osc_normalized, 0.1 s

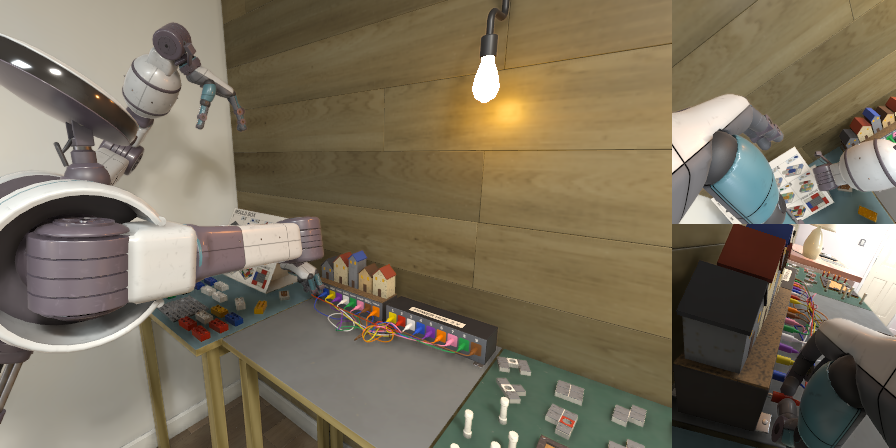R 786 108 31, 27 -17 -95, -11 -98 15, 0, tips 24 45 133, 27 69 136, 9 56 78. L 542 251 647, 0 0 -100, -100 0 0, 119, tips 21 14 152, 30 -130 154, 6 -130 154. Base. Camera -18 -770 570, 71 67 -22, 69 -73 -2

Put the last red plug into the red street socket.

[0.010, 0.000, 0.002, 0.000, 0.000, 0.000, 0.99, 0.000, 0.000, 0.000, 0.000, 0.000, 0.000, 0.000, 0.000, 0.000, 0.000, 0.000, 0.000, 0.000, 0.000, 0.000, -1.00, 0.000, 0.000, 0.000, 0.000, 0.000, 0.000, 0.000, 0.000, 0.000, 0.000, 0.000, 0.000]
